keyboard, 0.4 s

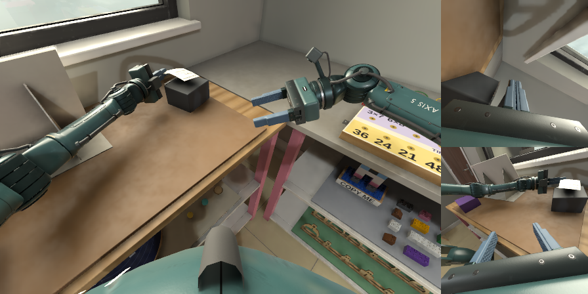R 89 274 386, -93 36 5, 6 2 100, 75. L -203 315 673, 35 3 93, -23 -97 12, 0. Base. Head 0 46. Camera 425, 0 72 70, 100 0 0

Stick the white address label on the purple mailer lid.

L> d5 r27 s4
